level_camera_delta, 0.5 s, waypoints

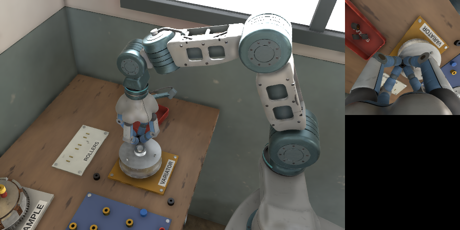R -64 676 618, 0 100 0, -42 0 -91, 12, tips 0 -16 156, 16 0 156, 0 15 156, -16 0 156. Camera 764, 4 69 72, 100 -5 0

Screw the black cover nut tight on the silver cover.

R500499500500623500488t500511494i482500490m500482490r517500490
